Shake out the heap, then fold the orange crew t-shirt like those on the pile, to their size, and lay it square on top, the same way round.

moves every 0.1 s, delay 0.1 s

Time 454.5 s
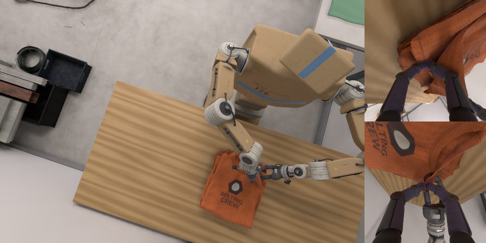C584 R589759213536587467522526594000t500492645i500508646e534690284 L604782213447584487446454429000t500509648i500500644e690702237

L491501508
L491501508
L492501508
L492501508
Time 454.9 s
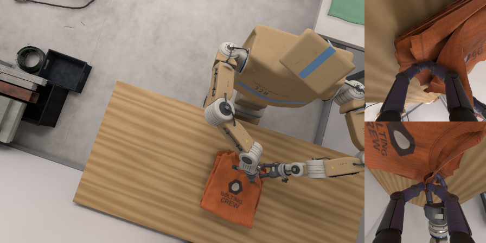C584 R589759213536587467522526594000t500492645i500508646e534690284 L601782216447584487446454429000t500509648i500500644e688702237

L492501508
L494501506
hold
hold
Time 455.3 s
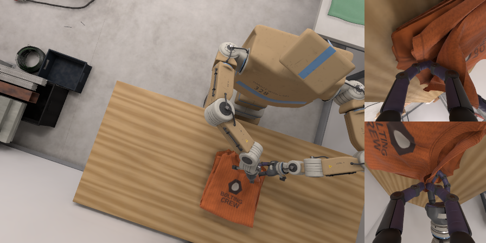C584 R589759213536587467522526594000t500492645i500508646e534690284 L599782217447584487446454429000t500509648i500500644e686702236

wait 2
L499496503
L500491504
L501488504
L504486503499500500500
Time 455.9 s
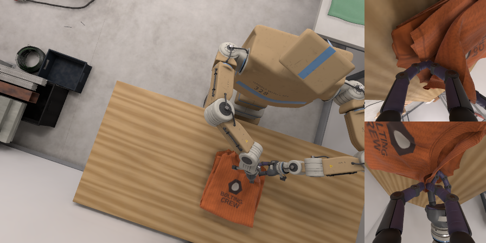C584 R589759213536587467522526594000t500492645i500508646e534690284 L599780218447584487446455429000t500509647i500499645e687700237

L515483505493498500500e513487504
L526481509486496499500e521481507
L532480511483496498500
L533481510483496498500
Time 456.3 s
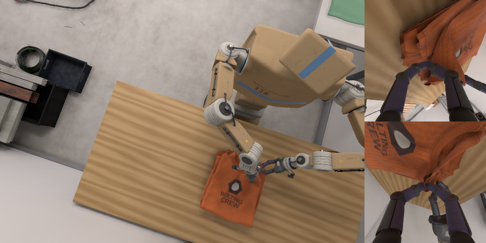C584 R589759213536587467522526594000t500492645i500508646e534690284 L609773220448581471448444436000t500509647i500499645e695693240

L533486507485496499500
L532494504488496500500t500481490i500518489
L533497503488497501500t500484491i500515491
L531497503489497500500t500488494i500509495
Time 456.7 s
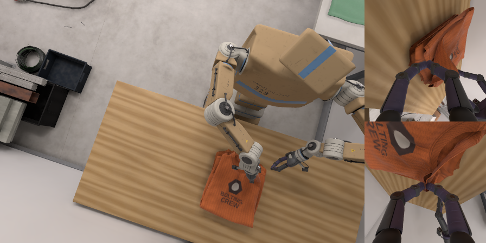C584 R589759213536587467522526594000t500492645i500508646e534690284 L623769221450573453452431446000t500508647i500498645e706692243

L519497503493498500500t500493496i500505497
L506498502t500496497i500501499
hold
Lt500496498i500501500
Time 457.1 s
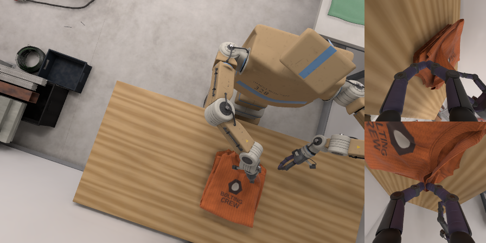C584 R589759213536587467522526594000t500492645i500508646e534690284 L628768222451569448453428449000t500509646i500496645e710693244

hold
hold
Li500502499
Lt500497498
hold
hold
Li500501500
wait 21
R505503504
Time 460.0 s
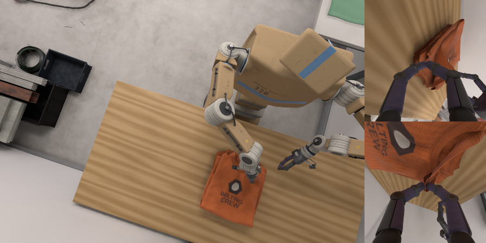C584 R589759213536587467522526594000t500492645i500508646e534690284 L628768222451570448453428449000t500509646i500496645e710693244

R511506506
R514508506
R514508506500500500500
R513508506
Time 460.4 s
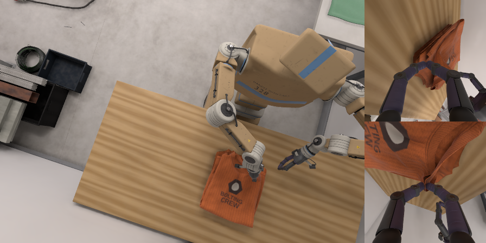C584 R594763215536588468522526594000t500492645i500508646e536692283 L628768222451570448453428449000t500509646i500496645e710693244

R513508506
R512509507497499501500
R512511508495498503500
R511513509494498503500
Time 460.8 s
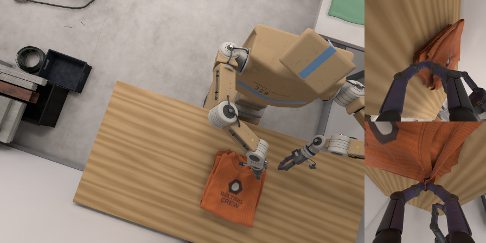C584 R600767217535587465520530593000t500492645i500508646e538694282 L628768222451570448453428449000t500509646i500496645e710693244

R511514509493499503500
R510513508493499502500
R510512508493498502500
R508511507494498502500
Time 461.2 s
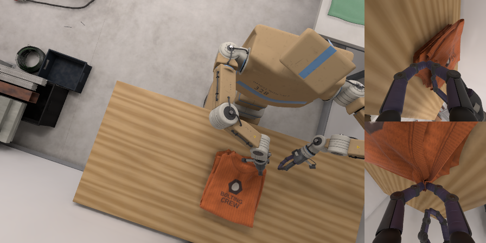C584 R604774220532585457516539590000t500492645i500508646e539697281 L628768222451570448453428449000t500509646i500496645e710693244

R505511507495499502500
R504509507495499502500
R504509507495499501500
R503509506496499501500
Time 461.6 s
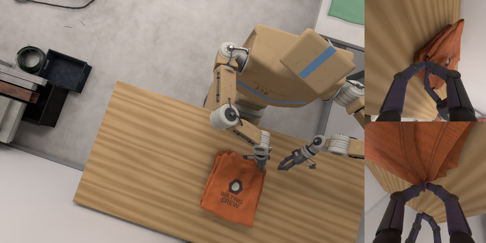C584 R607778222531582452514546588000t500492646i500508646e540699280 L628768222451570448453428449000t500509646i500496645e710693244

R502509506496499501500
R502504505497499501500
R501500503
hold
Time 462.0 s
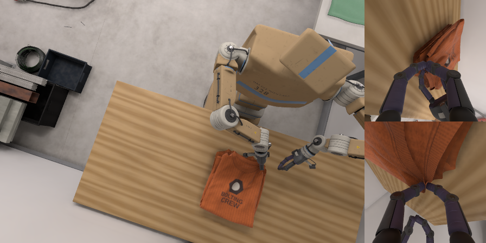C584 R608781223530581449512550586000t500492646i500508646e541701280 L628768222451570448453428449000t500509646i500496645e710693244

hold
hold
hold
hold
R499498501
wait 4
R499498501t500506497i500490496 Lt500500499i500498500
Rt500494499i500503499 Lt500511500i500486502
R499497501t500481501i500517501 Lt500522500i500474502
Rt500478501i500523501 Lt500523500i500473501
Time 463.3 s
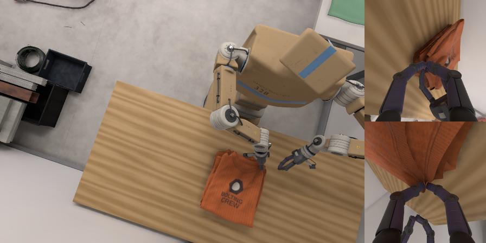C584 R607781223530581449512550586003t500489645i500509645e541700280 L628768222451570448453428449010t500515646i500489646e710693244

R498498501t500483501 Li500482500
R498498502i500514501 Lt500505500
Ri500512501 Li500498500
R498498502499500500500i500512501 L499497501t500499500
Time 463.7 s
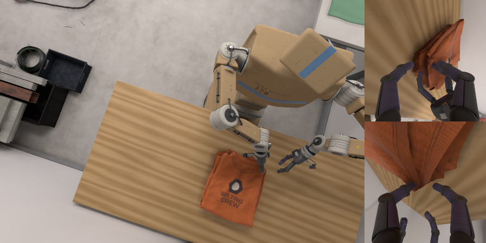C584 R607780223530581449512550586041t500469646i500526646e540700280 L628768222451570448453428449050t500534646i500467647e710693244

R496491507i500511501e497492502 L500491500t500499500i500501500
R494484512 L500484499t500499500
R494480514i500501501 L499480499t500499500i500501500e501483507
R492478513i500496500 L498479498500499499500e498482506
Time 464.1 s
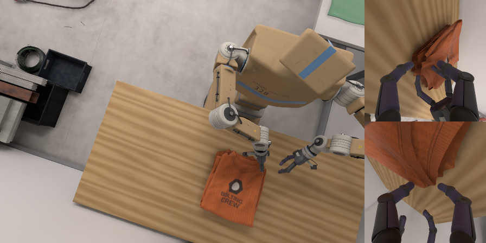C584 R606775226530580448512551585052t500468646i500536647e537695282 L628764221451570448453428449049t500533646i500467647e711689246

R484475509502501502500i500495500 L494477494503497497500t500499500i500501500e488477505
R473472504504503504500 L489475490506494495500i500501500
R468471502504504505500i500498500 L487475489507493494500
R467471501504505506500 L487475490507492494500
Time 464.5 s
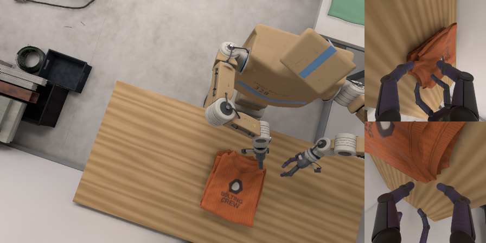C584 R597765229526583450513548587047t500468646i500532647e532686286 L626755217457575449452433442047t500532646i500468647e703678248

R469471501505505507500 L487474490507492494500
R469470500504505506500 L488474489508492494500
R468470501504504506500 L487474489508492494500
R467471500504504506500 L487475490507493495500
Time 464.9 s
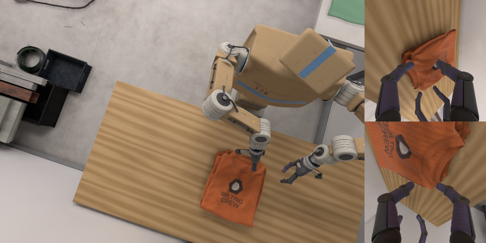C584 R584753229516587453515545588047t500468646i500531647e529677291 L621745212470584454455445430047t500532646i500469647e692670251

R466472496505504506500 L486478490506494496500
R465473492505504505500 L485481489506495496500
R464474490505504505500 L485482488506496496500
R462474489505505505500 L485482488506496497500
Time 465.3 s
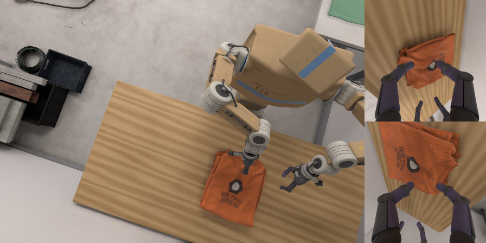C584 R569742226506591459517539590047t500468646i500531647e528671296 L615737207479590461458456421047t500532646i500469647e679666253

R464474490505504505500 L485483489505496497500
R463473490505504505500 L485483488505495497500
R464475490505504506500 L486483489505495497500
R466476490505504505500 L486483489505496497500
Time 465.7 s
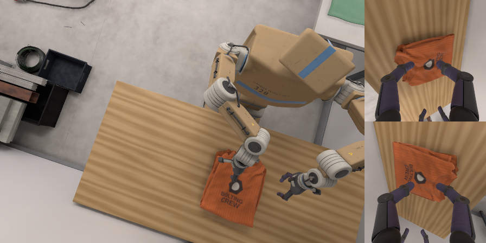C584 R552731221498594467520533592047t500468646i500531647e536668296 L609730202485594468461465415047t500532646i500469647e662666257

R480484495502503503500 L491488494
R493493499 L496494499
hold
R501499502500500501500
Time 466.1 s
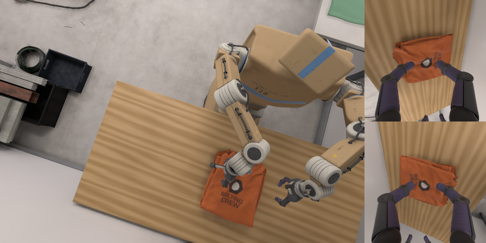C584 R545726219494595470522531593047t500468646i500531647e541668295 L605726200488595472462469413047t500532646i500469647e653668260

hold
hold
hold
hold
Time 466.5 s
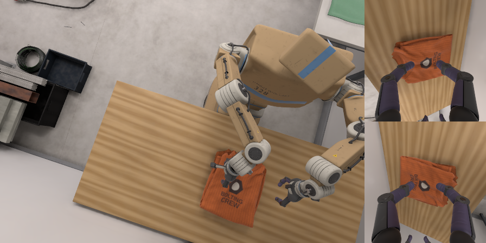C584 R545726219493595470521531593047t500468646i500531647e541668295 L605726200488595471463469413047t500532646i500469647e653668260

R501500502 L502500502
R502501503 L503500503
hold
hold
R500499502
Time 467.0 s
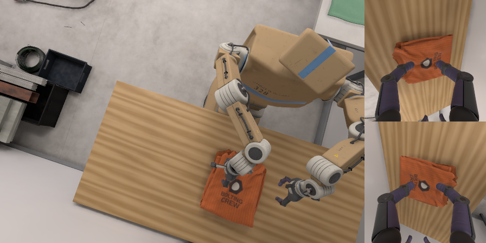C584 R545727219493595470521531593047t500468646i500531647e541668295 L606726200488595471463469413047t500532646i500469647e654668259

hold
L504507502502500501500t500495500i500505500
L510519503503500502500
L516528504504500503500t500495500i500505500
L518530505504500504500t500495500i500505500
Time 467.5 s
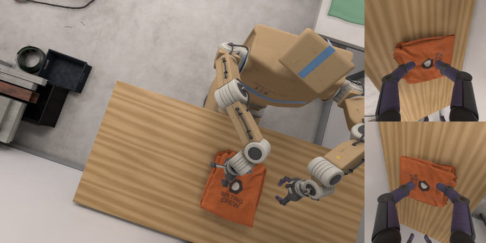C584 R545727219494595470521531593047t500468646i500531647e541668295 L608732200486596474463471412038t500528646i500472647e662669254

L516530505505500504500t500495500i500505500
L515529505505500503500t500495500i500505500
L515530505505499503500t500495500i500505500
L516530505504499503500t500495500i500505500e523516488
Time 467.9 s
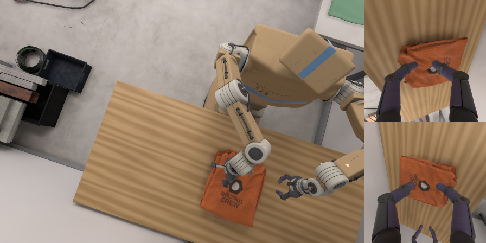C584 R545727219493595470521531593047t500468646i500531647e541668295 L615745202482596480465475410027t500522646i500478647e674676246

Re502500500 L516530505504500504500t500495500i500505500e523516489
L516530505505500504500t500495500i500505500
L512529505505500503500t500495500i500505500
L507530507504499503500t500495500i500505500
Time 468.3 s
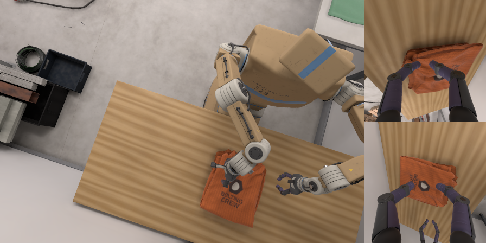C584 R545727219493595470521531593047t500468646i500531647e541667296 L621759204477596487467479408015t500515646i500484647e684683242

L502529509504499503500t500495500i500506500
L501530511504499503500t500495500i500506500
L501530510504499502500t500495500i500506500
L501529509504499503500t500495500i500506500
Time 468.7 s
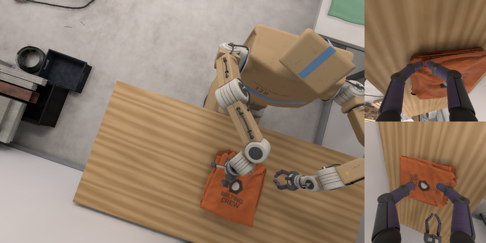C584 R545727219493595470521531593047t500468646i500531647e541667296 L622773207473596492469484406002t500509646i500490647e688691239

L501526508503500502500t500498499i500504498
L499521505t500492496i500514493
L498516503t500489495i500516492
L498516502t500496499i500505498
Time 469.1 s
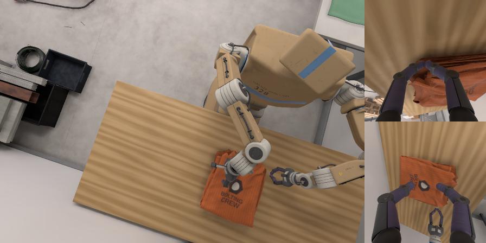C584 R545727219493595470521531593047t500468646i500531647e541667296 L622783209471596496469487406000t500506645i500494646e688698237

L497512502
L496505503t500498499
L495499503i500505498
L495498503
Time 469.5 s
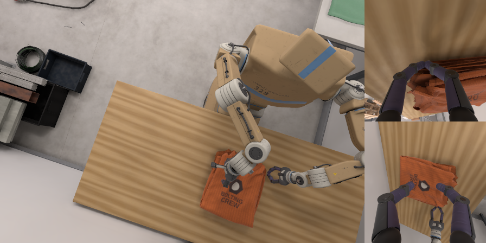C584 R545727219493595470521531593047t500468646i500531647e541667296 L621788210471596496469486406000t500506646i500493646e687700237

L495499503
L495499503
L495498504i500504498
L494498504t500495497i500509496
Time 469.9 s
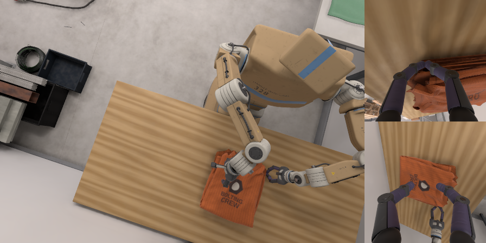C584 R545727219493595470521531593047t500468646i500531647e541667296 L619788210471596496469486406000t500506646i500493646e685700237

L494498503t500489495i500516492
L495498503t500491496i500515493
L496498503
Lt500491496
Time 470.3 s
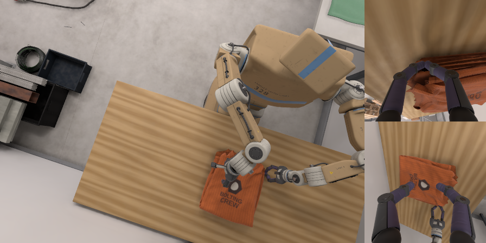C584 R545727219493595470521531593047t500468646i500531647e541667296 L617788211471596496469486406000t500505645i500494646e684700237

hold
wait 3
L498498501
hold
hold
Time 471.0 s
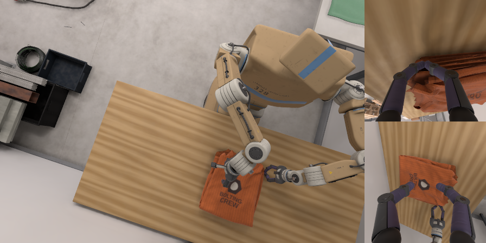C584 R545727219493595470521531593047t500468646i500531647e541667296 L616788211471596496469486406000t500505645i500494646e683700236

L499498501
hold
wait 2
L505497500
L510495498
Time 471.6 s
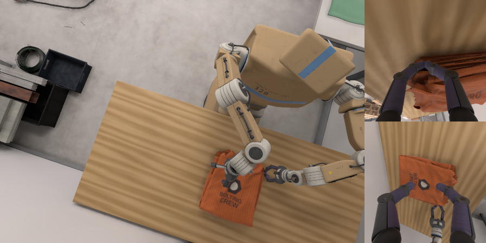C584 R545727219493595470521531593047t500468646i500531647e541667296 L617787211471596495469486406000t500505645i500494646e684700237

L513494497500499500500t500490495i500517492
L513494498t500488494i500520490
L508496499t500486493i500522488
Lt500484492i500525486
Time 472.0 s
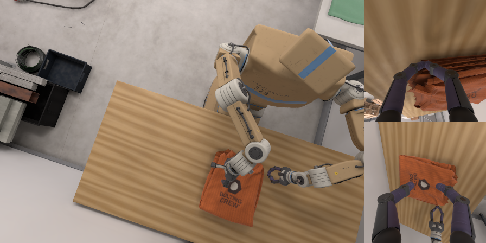C584 R545727219493595470521531593047t500468646i500531647e541667296 L622786210471596495470486406000t500505645i500494646e688699237

Lt500482490i500527484
Lt500480488i500530481
L500496501t500484491i500525485
L500482499498500498500t500498497i500510493e495486503
L499466497496501497500t500525502i500480501
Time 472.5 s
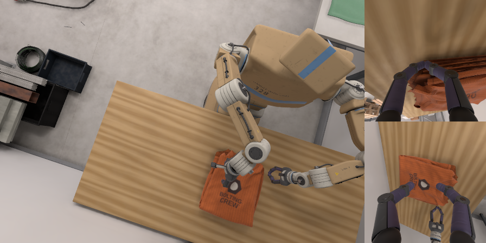C584 R545727219493595470521531593047t500468646i500531647e541667296 L622785209471596495470486406000t500505645i500494646e687697238

L498459497495501496500t500542501i500458501
L498458497495501496500i500457502
L499459497495501495500t500523499i500472500
L498458496495501495500t500508499
